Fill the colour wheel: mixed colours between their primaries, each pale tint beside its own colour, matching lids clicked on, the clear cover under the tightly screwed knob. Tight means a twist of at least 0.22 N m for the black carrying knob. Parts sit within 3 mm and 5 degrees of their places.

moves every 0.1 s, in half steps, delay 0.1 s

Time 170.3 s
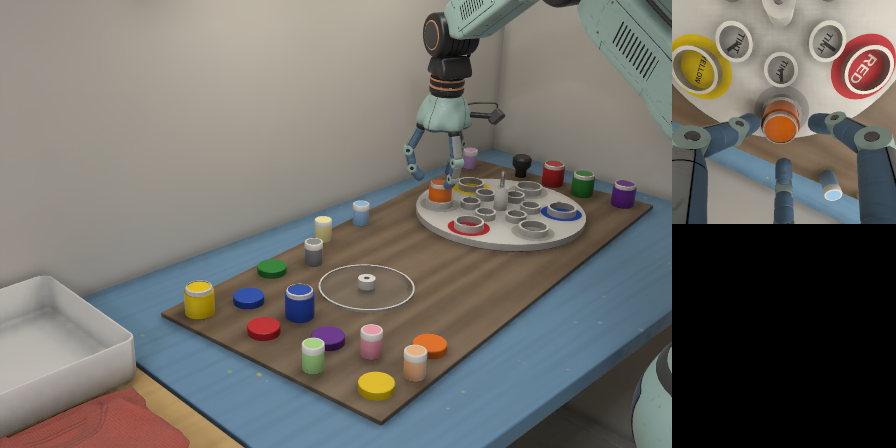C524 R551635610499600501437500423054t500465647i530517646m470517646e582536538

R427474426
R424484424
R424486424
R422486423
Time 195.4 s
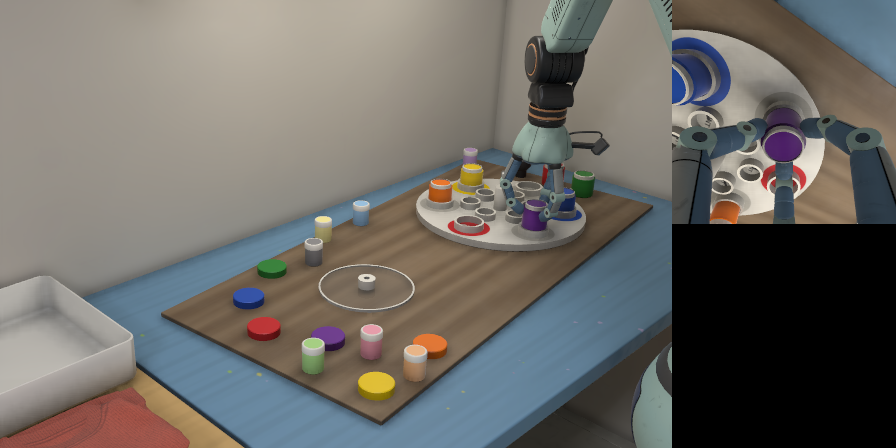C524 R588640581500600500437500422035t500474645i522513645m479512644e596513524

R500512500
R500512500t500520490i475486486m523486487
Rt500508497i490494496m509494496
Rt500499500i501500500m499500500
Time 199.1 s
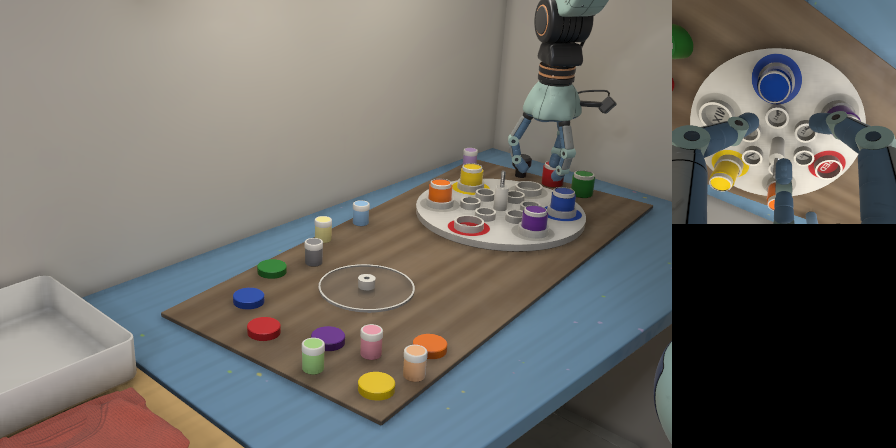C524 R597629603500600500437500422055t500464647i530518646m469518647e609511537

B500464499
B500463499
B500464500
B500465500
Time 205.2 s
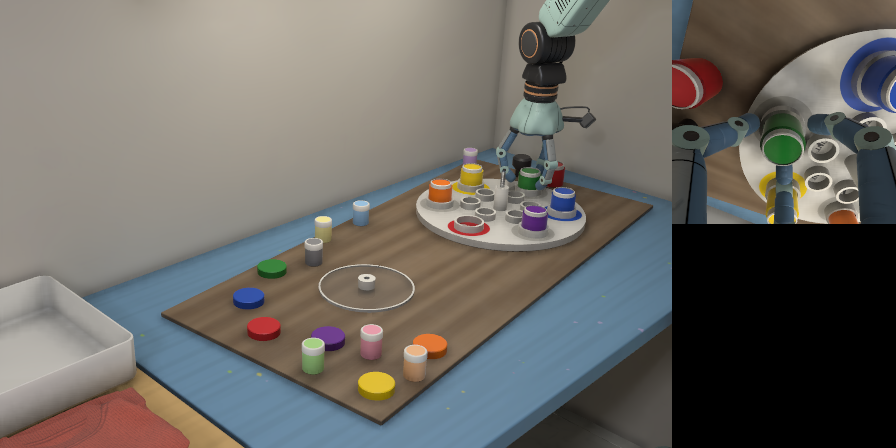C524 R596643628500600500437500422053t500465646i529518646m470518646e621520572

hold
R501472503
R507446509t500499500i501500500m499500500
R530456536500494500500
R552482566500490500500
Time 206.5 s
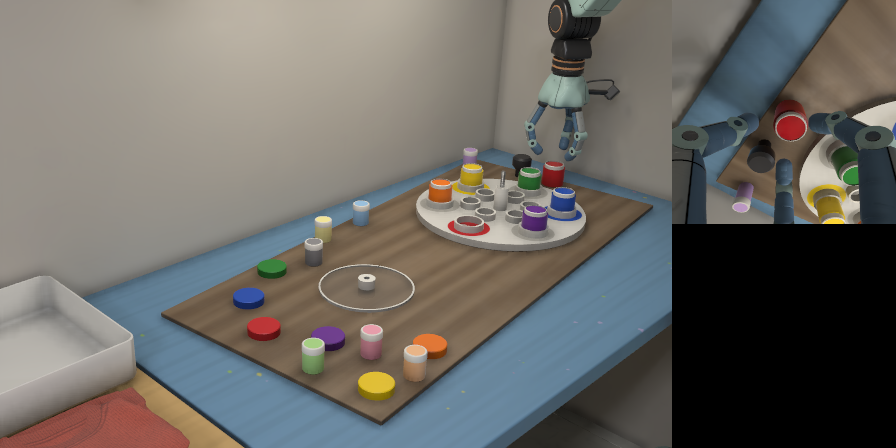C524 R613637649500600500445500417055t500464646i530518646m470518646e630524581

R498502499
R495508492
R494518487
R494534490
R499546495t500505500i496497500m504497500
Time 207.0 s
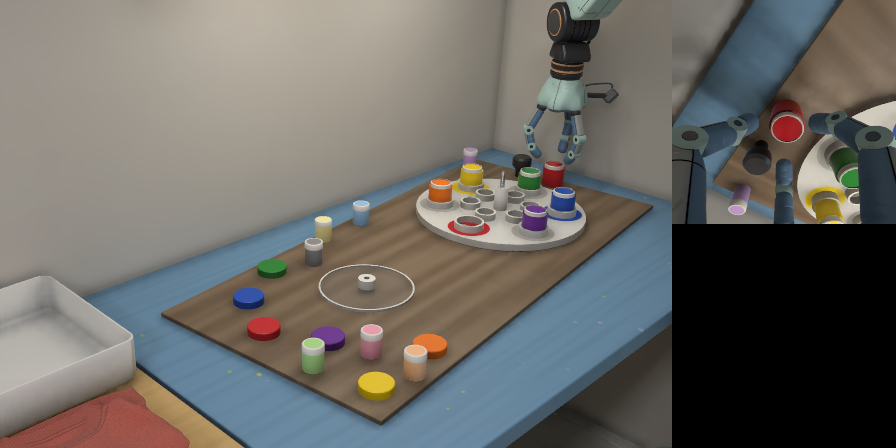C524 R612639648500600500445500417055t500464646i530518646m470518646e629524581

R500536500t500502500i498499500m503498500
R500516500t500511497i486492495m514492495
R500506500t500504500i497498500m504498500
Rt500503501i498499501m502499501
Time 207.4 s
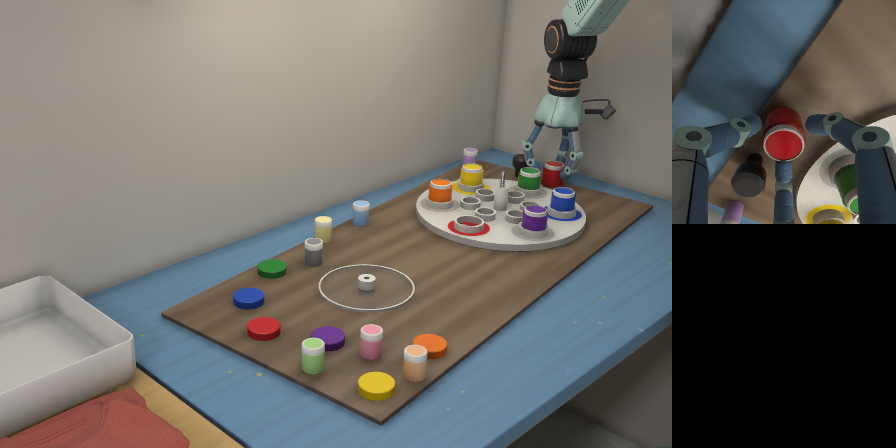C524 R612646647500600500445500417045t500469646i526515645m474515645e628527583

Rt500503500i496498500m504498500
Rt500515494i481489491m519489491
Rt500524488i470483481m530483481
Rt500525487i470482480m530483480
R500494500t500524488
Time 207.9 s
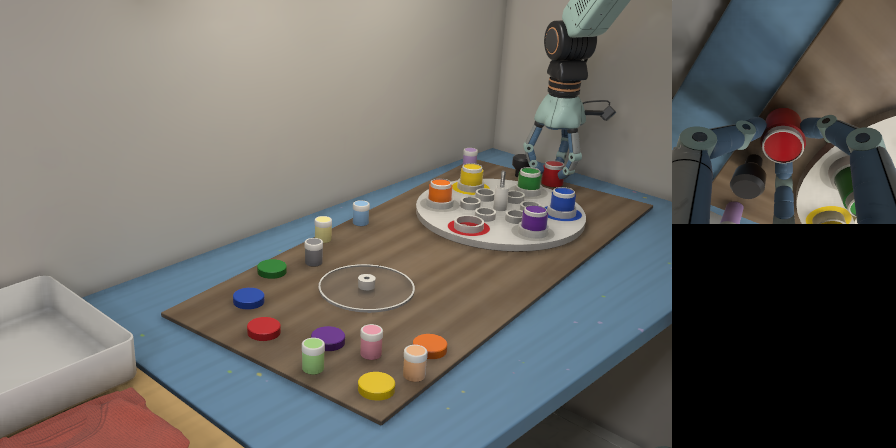C524 R612646647500600500445500417035t500473645i522513645m479512645e628528583

R500472500
R496448495
R479436473
R460436450
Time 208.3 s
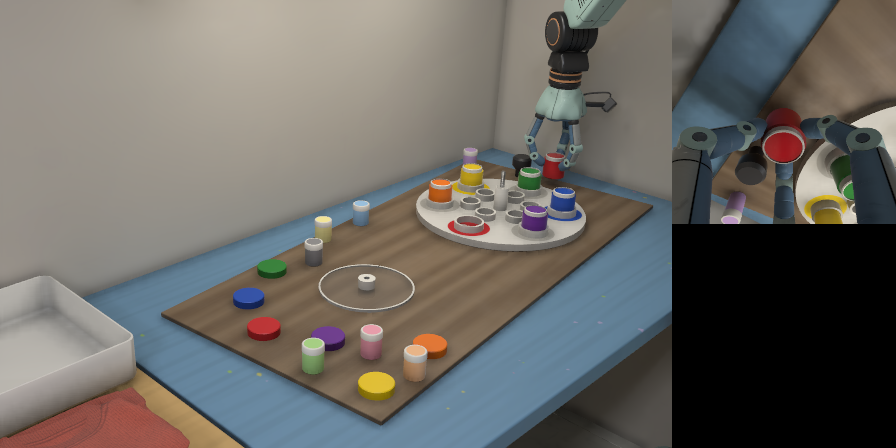C524 R612640647500600500445500417035t500474645i522513645m479512645e629524580

R448442434
R444452430497502501500
R442456429
R442456429
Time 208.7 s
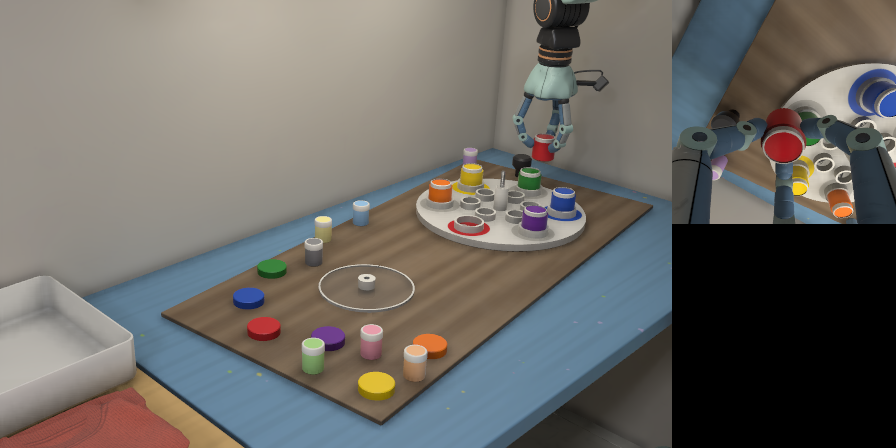C524 R601628634500600500444500417035t500474645i522513645m479512645e627514568

R439458426
R438464424500502500500
R438488424
R437510423
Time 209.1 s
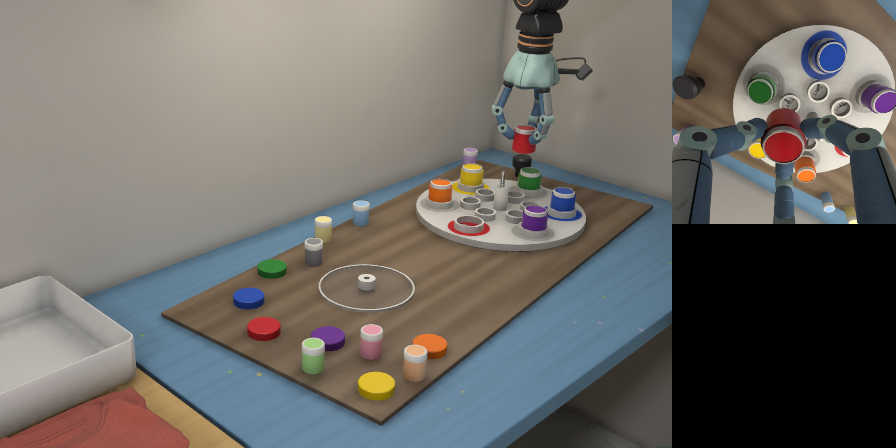C524 R588619618500600501443501418035t500474645i522513645m479512645e625507556

R438522424497500501500
R437526423497502501500
R438528421
R438530424
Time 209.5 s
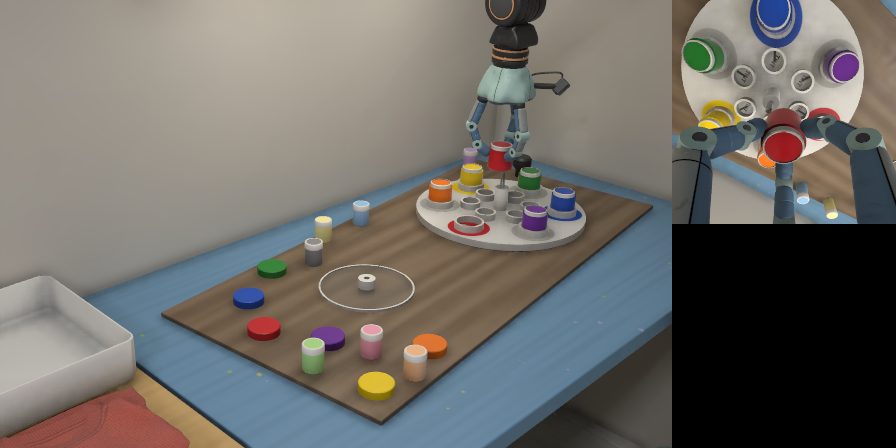C524 R574623601501600500443501418035t500474645i522513645m479512645e620506551

R451542438
R462552454499502502500
R480554474
R493546491
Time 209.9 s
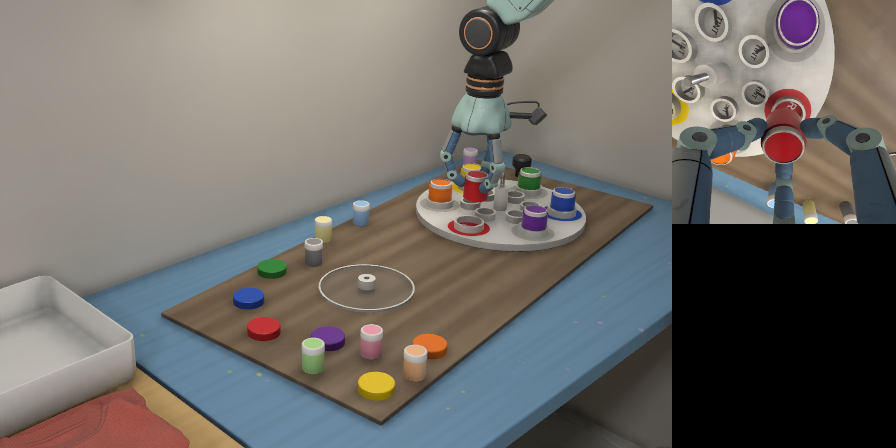C524 R563632587501600500442501419035t500474645i522513645m479512645e612509549

R500526500
hold
hold
hold
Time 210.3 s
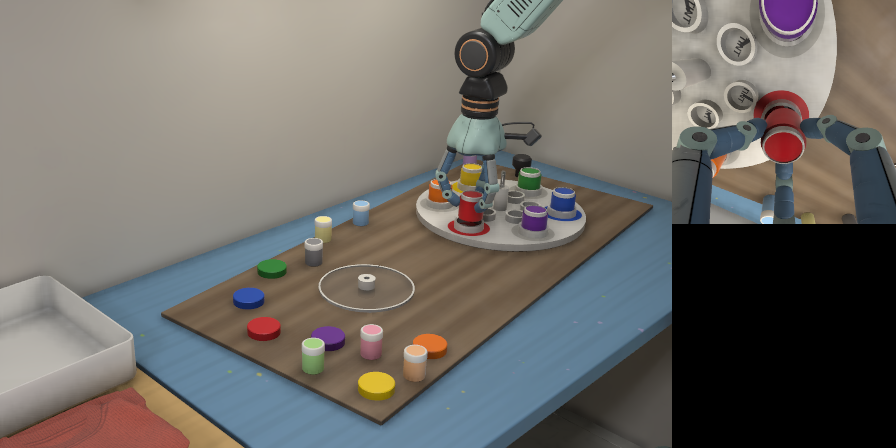C524 R562638586500600500442500419035t500474645i522513645m479512645e609512551

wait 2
R499502502
R497506505
R499510506
R501510503i471481481m528483482
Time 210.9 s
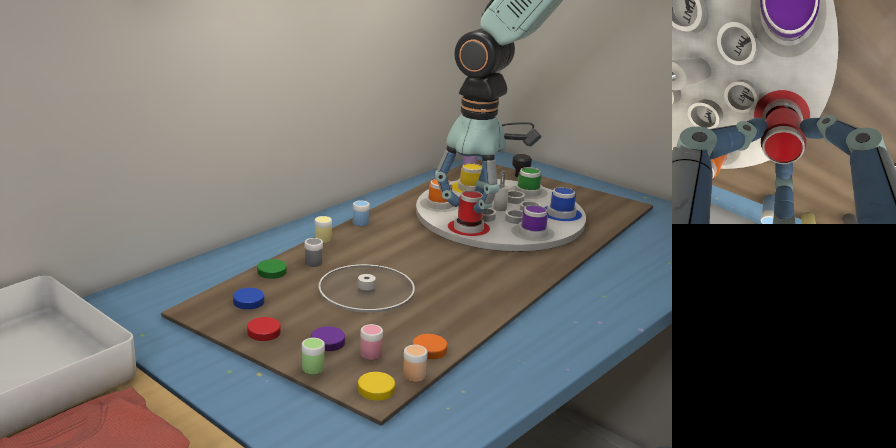C524 R562639586500600500442500419035t500474645i522513645m479512645e609513551

R500510500
R500512500
R500512500
R500510500
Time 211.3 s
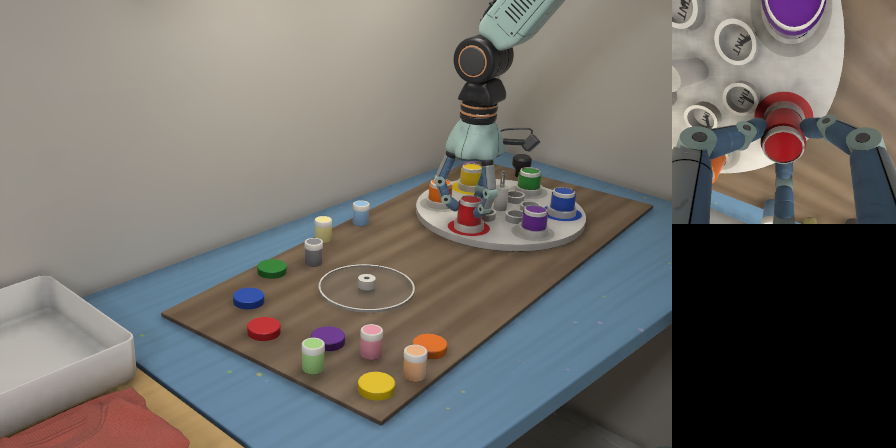C524 R562641587500600500442500419035t500474645i522513645m479512645e608514552

R501510498t500518492i477485487m522486487
Rt500506498i492495497m508495497
Rt500499500i501500500m499500500
Rt500497500i503502500m498502500
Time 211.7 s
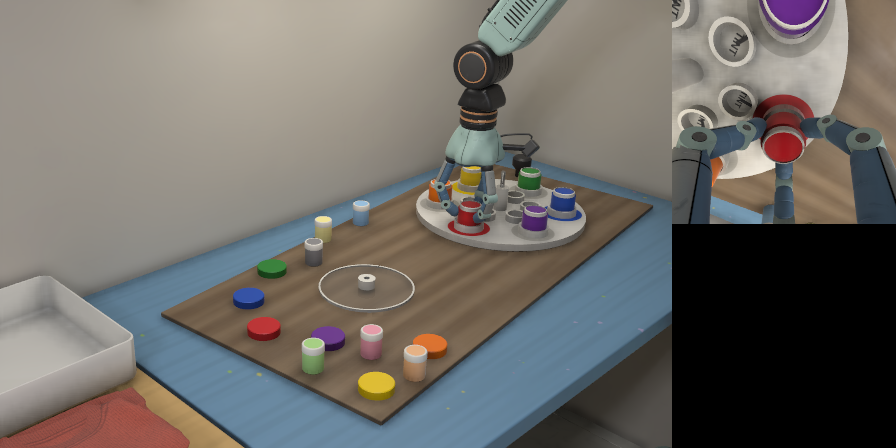C524 R562643587500600500442500419036t500473645i522513645m479512645e607515553

R500502500t500496500i504502500m496502500
hold
Rm498501500
Rt500498501i502502501m496502501
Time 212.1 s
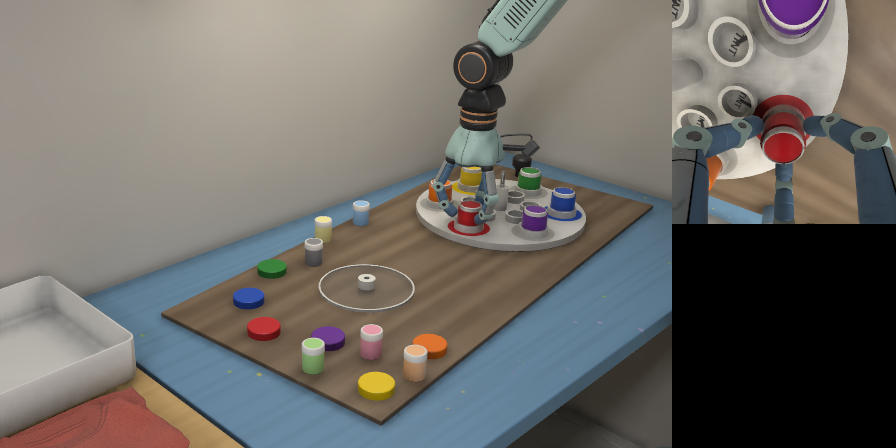C524 R562643587500600500442500419045t500469645i527515645m475514645e607515553

Rt500498501i503502501m496503501
Rt500497501
Rm497502501
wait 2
R498472499i501501500
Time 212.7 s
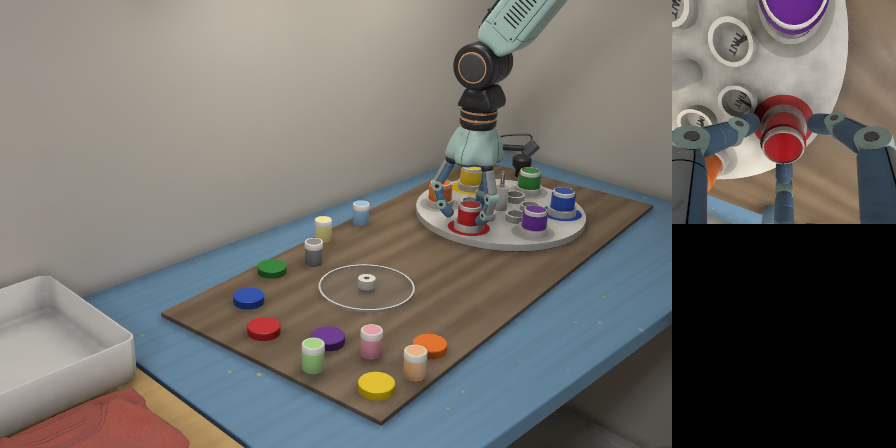C524 R562643587500600500442500419053t500465646i529517646m470517646e607515553

R493446491
R478444463
R460458434t500504500i497498500m504497500
R448472415
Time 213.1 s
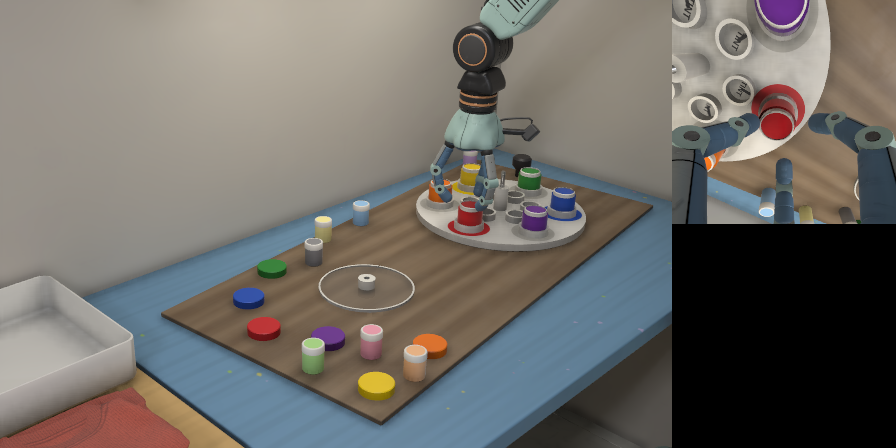C524 R560635583500600500442500419054t500465646i530518646m470518647e610511548

R445480409t500504500
R443484408i498499500m503498499
R443486408t500510497i488493496m513493495
R445488409t500503499i496498499m505498498
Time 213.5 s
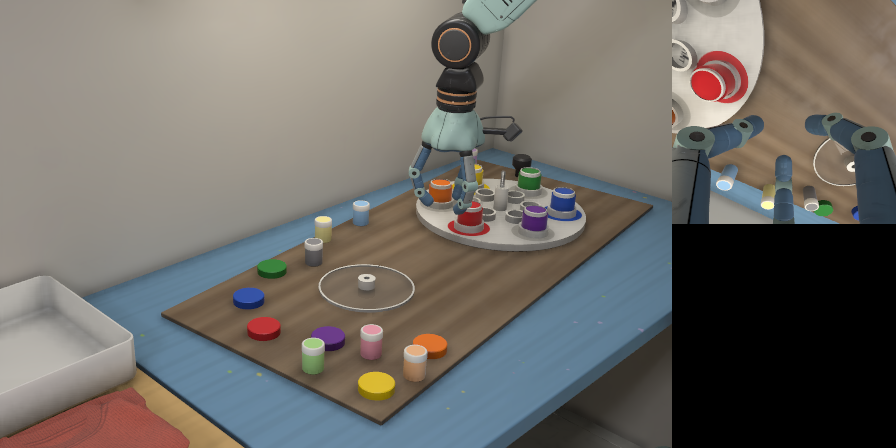C524 R548629564500600501442501419045t500470646i527516646m474515647e607509540

R445486409t500509497i489494496m511494496
R446486407t500495502i505503503m493504503
R446488407m493504503
R445498409i507504503
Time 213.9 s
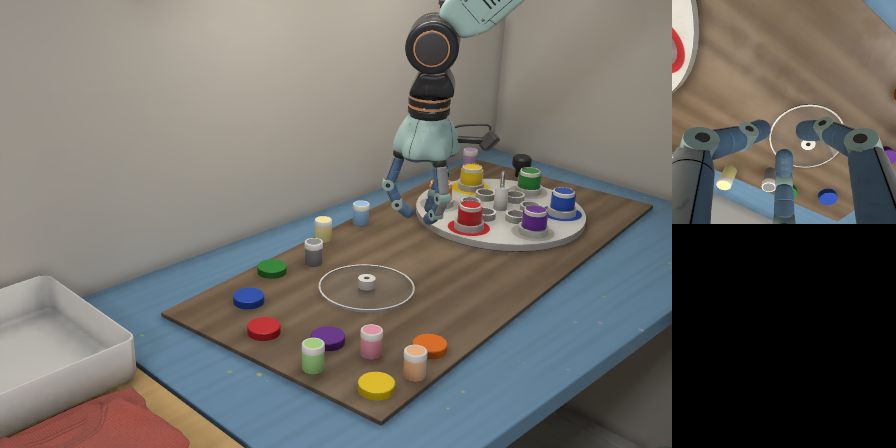C524 R535626544500600501442501419027t500477644i519511644m483510644e602510532

R445510409
R445518409
R447520410
R446520412
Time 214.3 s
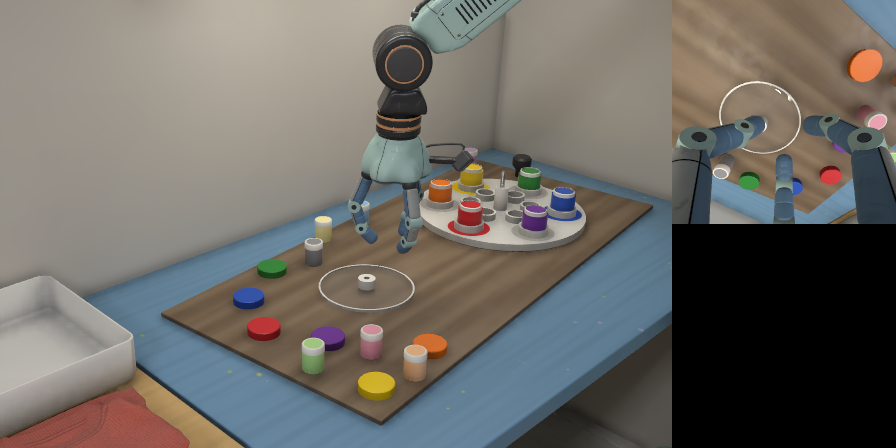C524 R523628524500600501442501419043t500471647i525515647m475515647e594516524

R446522412
R447522410
R447520410497500501500
R450520416
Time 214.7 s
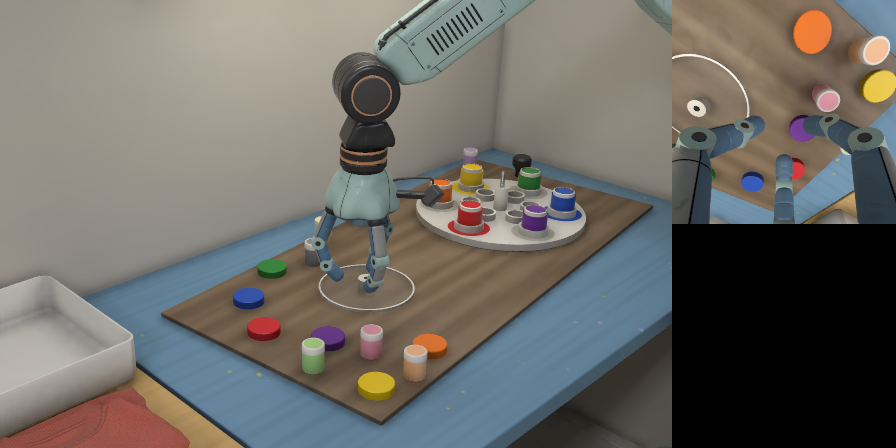C524 R511632504500600501442501419043t500470647i525515647m475515647e584526514

R454518424
R462514438
R473510456
R486506477
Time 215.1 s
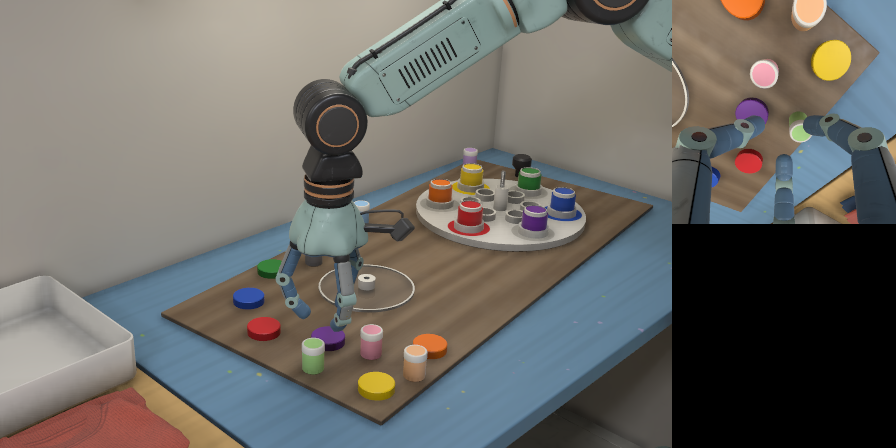C524 R500636488501600500442501419043t500470647i526515647m475515647e577537505

hold
hold
hold
hold
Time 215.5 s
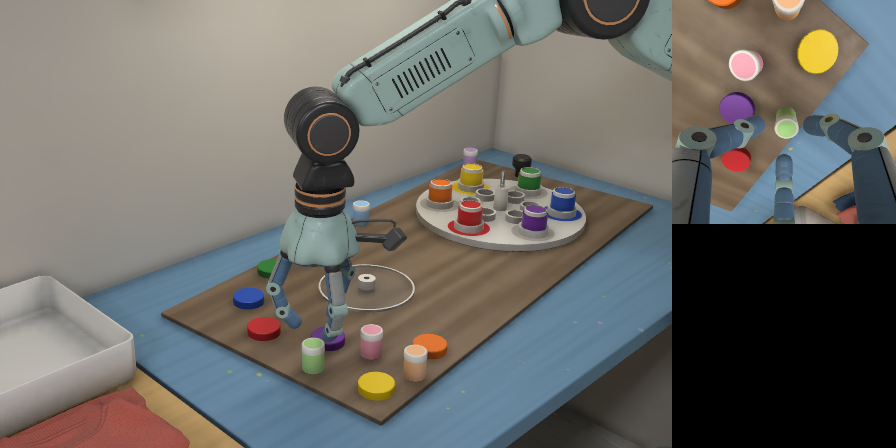C524 R499637485500600500442500419043t500470647i526515647m475515647e576540504

hold
R492514498
R487528495
R490536497
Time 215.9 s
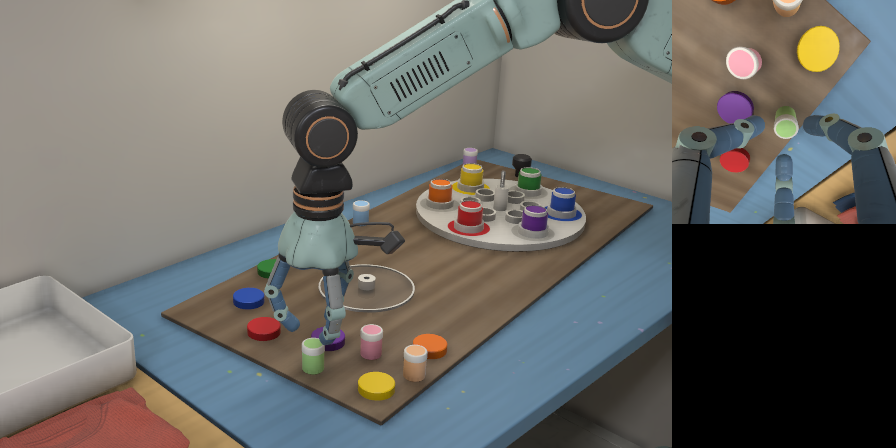C524 R497639484500600500442500419043t500470647i526515647m475515647e575541503

R497534498t500506500i495497500m504497500
R500524500t500510500
R502514501t500505500m504497500
Rt500505500i495497500m504498500
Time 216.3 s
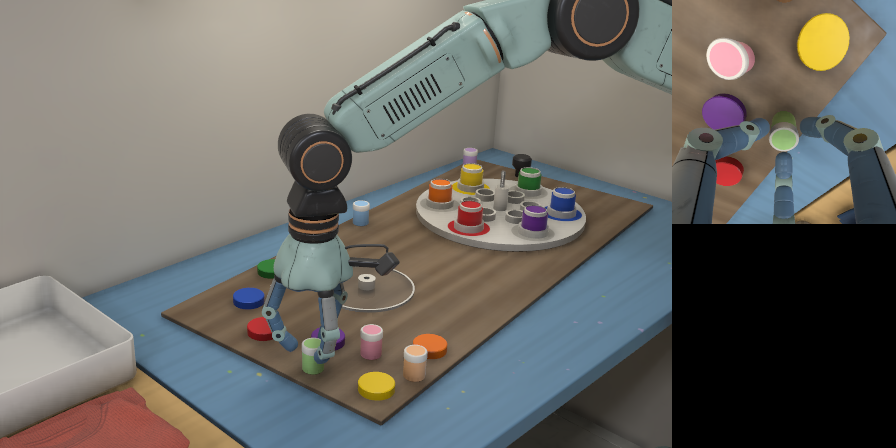C524 R497645484500600500442500419033t500477647i522513647m478513647e573545503

R500502500i496497500m504498500
Rt500503499i497498499m503498499
Rt500511495i487492493m513493493
Rt500514493i482490490m517490490
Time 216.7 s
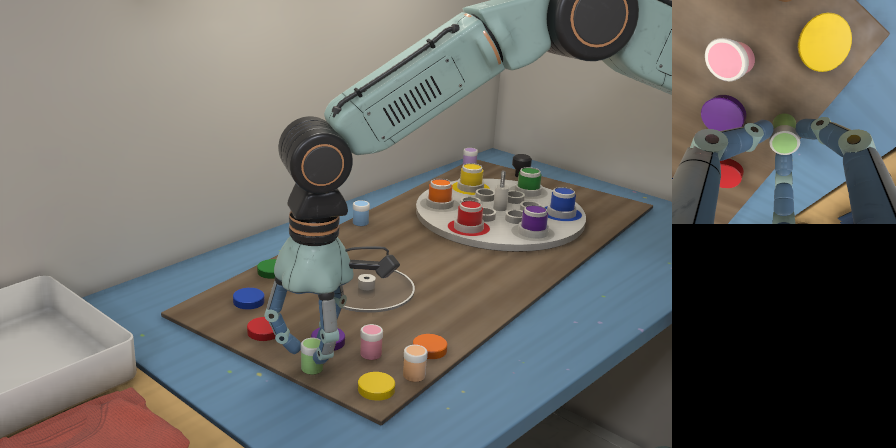C524 R497645484500600500442500419026t500480646i519511647m481511646e573546503

Rt500512495i485491492m515492493
R500494500
R500472500t500512495i485491492m515492493
R505448508t500511495
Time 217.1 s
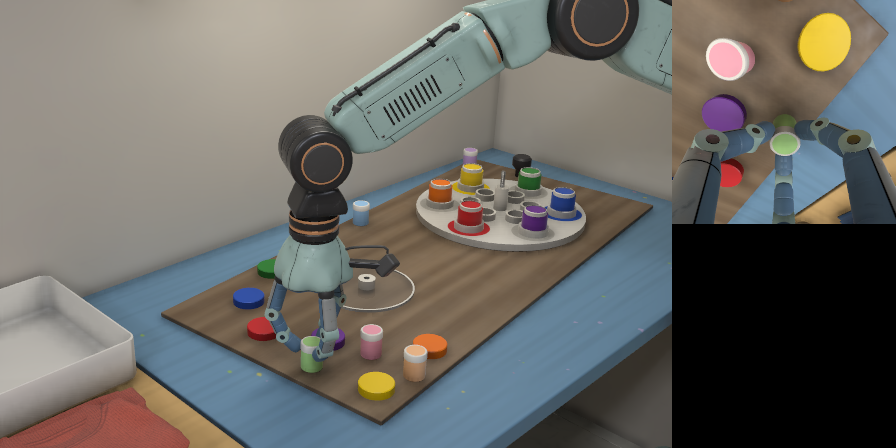C524 R497644484500600500442500419023t500482646i517510646m482510646e573545503

R523444535500504500500i486492492m514492493
R541450564500508500500
R552460580500510500500t500510496i487492494m513493494
R557472585501510498500t500511495i485491493m515492493
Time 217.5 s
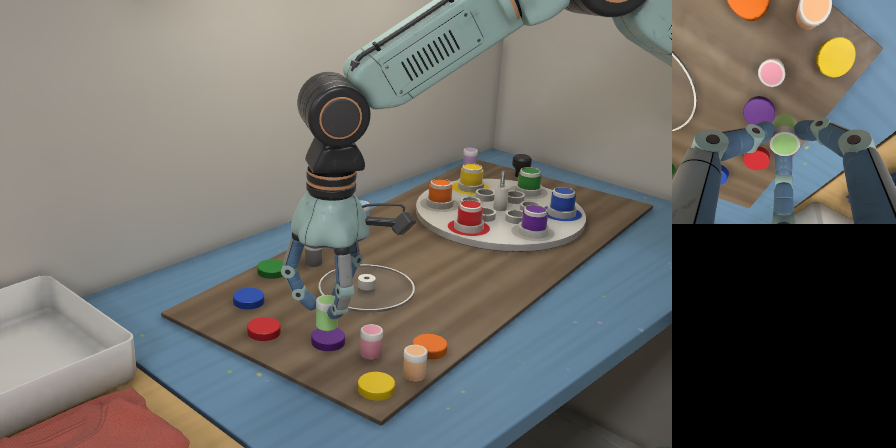C524 R503633494499600500438499421023t500482646i517510646m482510646e578534508

R557476588501512498500t500513494i483490491m517491491
R557476588501512498500t500514493i482490490m518491490
R557476588501510498500t500513494m517491491
R557478588501510498500i483491491
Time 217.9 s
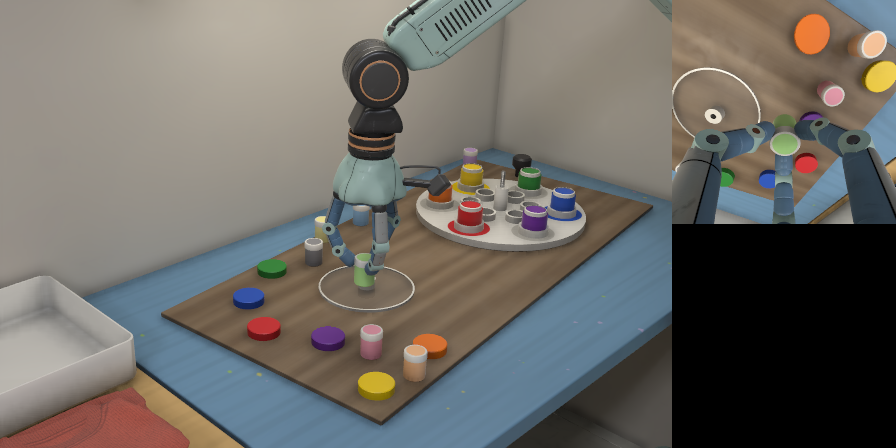C524 R516628513499600500432499427023t500482646i517510646m482510645e588521518

R556478587501512498500
R557476588501512498500
R557476588501510498500
R557476588501510498500
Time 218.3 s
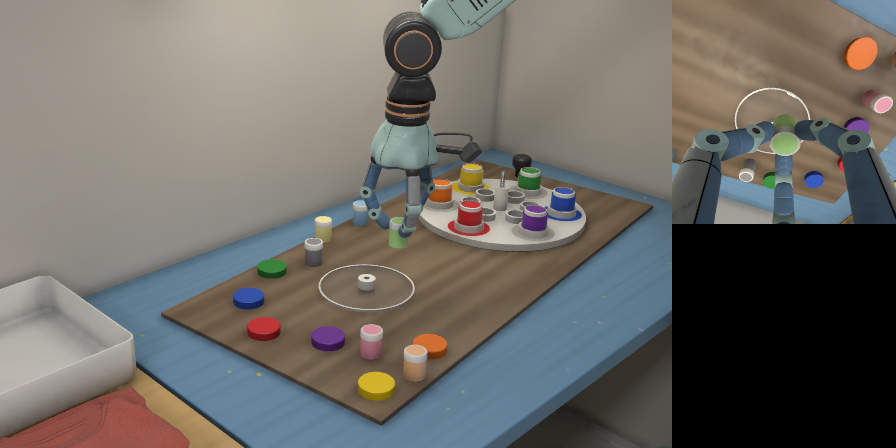C524 R529623532499600500426500433023t500482646i517510646m482510645e599512526

R557478588501512498500t500512494i484490491m516492492
R557480588501512498500
R556486587501510498500
R558494590500510500500
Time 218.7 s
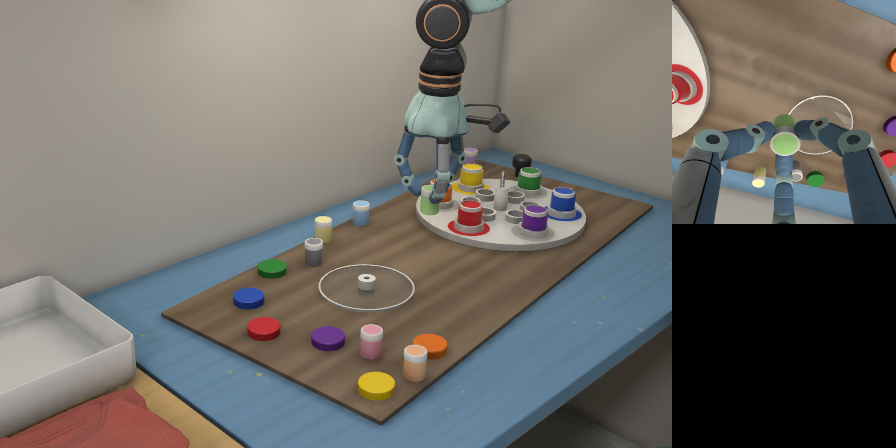C524 R542618551500600500421500439023t500482646i517510646m482510646e609506533

R560500591500512500500t500513494i483490490m517491491
R557502588501512498500
R557504588501510498500
R558502590503510499500
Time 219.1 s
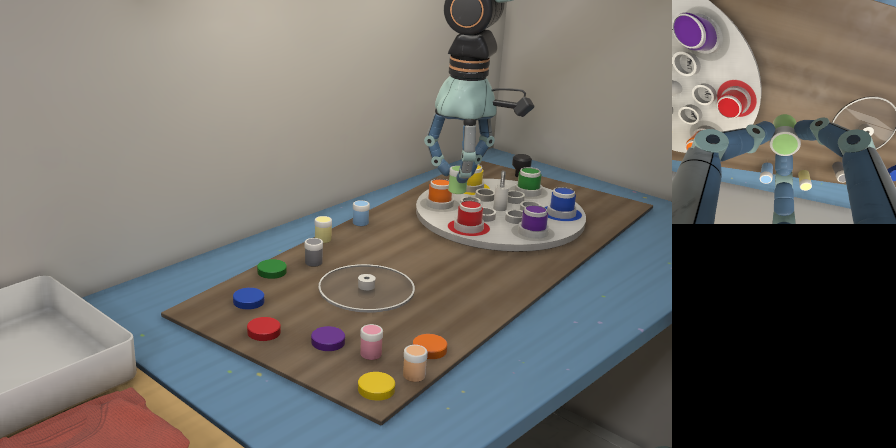C524 R555618570500600499416499446023t500482646i517510646m482510645e616503538

R560502591503512499500
R559504589501512498500
R559504589501510498500
R559502589501510498500
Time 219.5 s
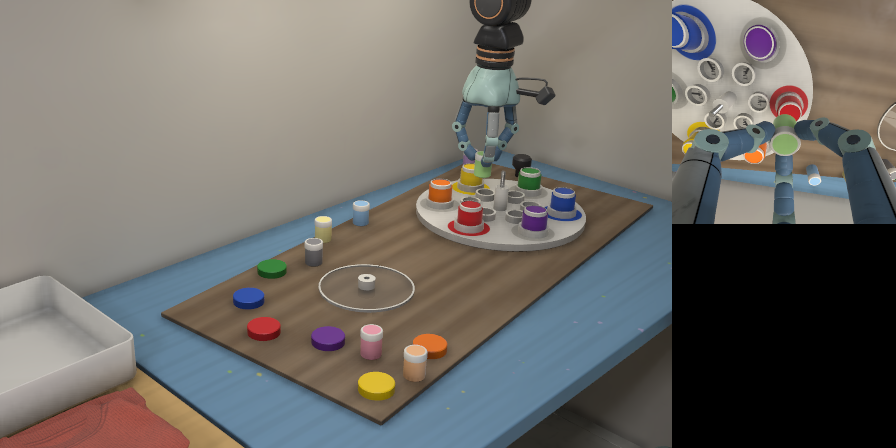C524 R568619590500600499412499453023t500482646i517510646m482510645e620504544

R557502588503510499500
R559506589503512499500
R557512588501512498500
R552524580501510498500
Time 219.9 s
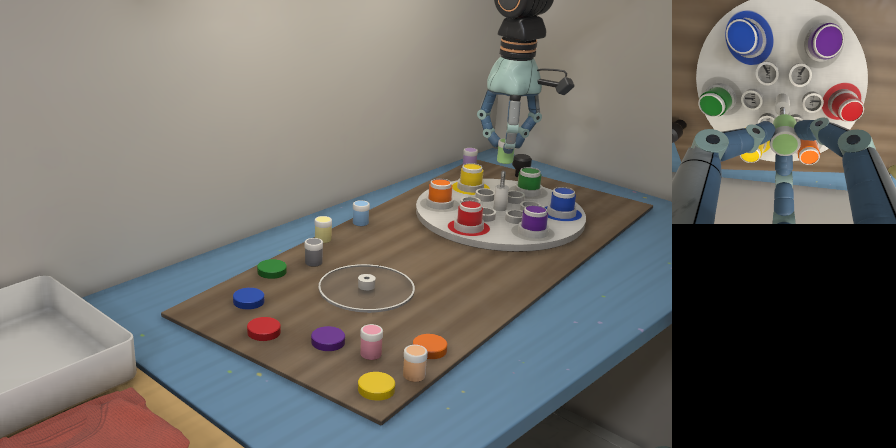C524 R581620609500600500408500461023t500482646i517510646m482510645e623506552

R532552552503510499500
R512576519503510499500
R502570501i482491490
R500552500500502500500
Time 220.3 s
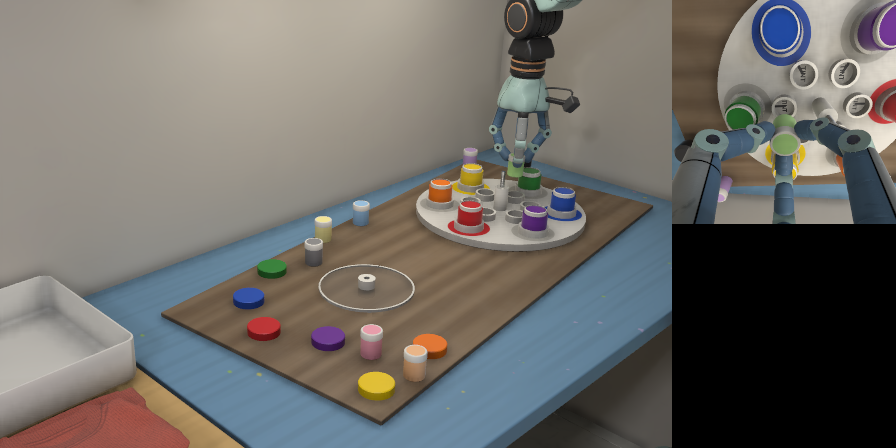C524 R587632618500600500405500468023t500482646i517510646m482510645e621512562

R500528500
hold
R499500497
hold
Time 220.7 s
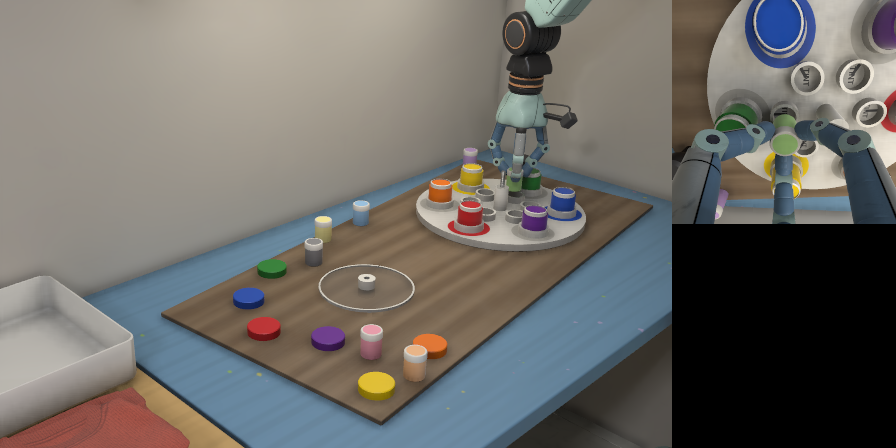C524 R587637618500600500405500468023t500482646i517510646m482510646e619515565

hold
R503504499
R507506497
R505508496
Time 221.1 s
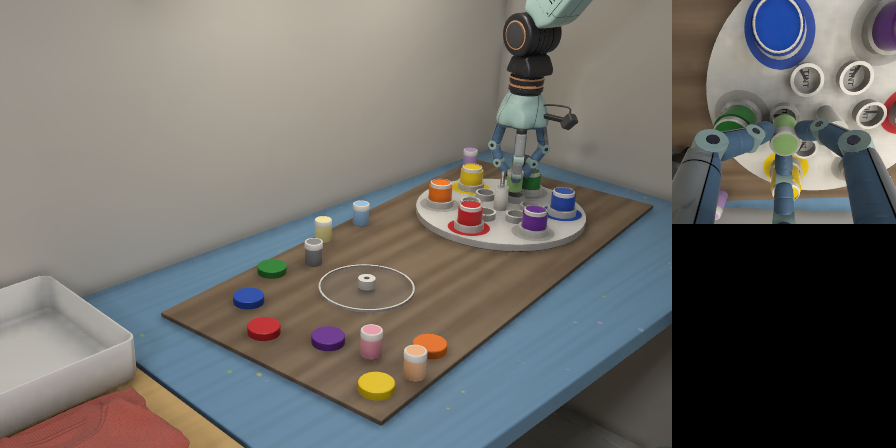C524 R587638618500600500405500468023t500482646i517510646m482510646e619515565

R502510497
R500512500
R499512502
R500510500
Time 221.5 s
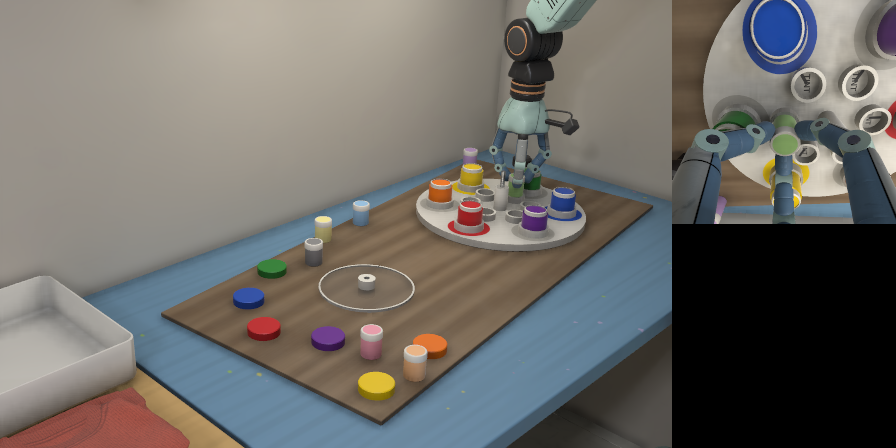C524 R588640617500600500405500468023t500482646i517510646m482510646e619516565

R500510500
R500510500t500511495i485492492m515492493
R500508500t500505498i494496497m506497497
Rt500499500i501500500m499500500
